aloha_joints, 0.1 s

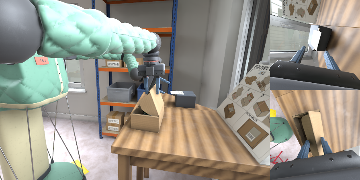R joints 92 32 -90 109 88 -90 -11, 720 -21 945, 7 0 -100, 100 -4 7, 38. L joints 85 64 -104 129 4 -66 5, 764 285 899, 93 3 -37, -37 -1 -93, 64. Torso joints 586. Base. Camera 802 -664 1110, -24 94 -24, 97 25 1
[1.482, 1.109, -1.816, 2.249, 0.074, -1.151, 0.082, 0.58, 1.608, 0.564, -1.570, 1.907, 1.529, -1.564, -0.187, 0.35, 0.586, 0.000, 0.000, 0.000]

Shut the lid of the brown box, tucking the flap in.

[1.483, 1.108, -1.818, 2.248, 0.074, -1.151, 0.084, 0.58, 1.620, 0.586, -1.627, 2.040, 1.306, -1.505, -0.062, 0.34, 0.587, 0.000, 0.000, 0.000]
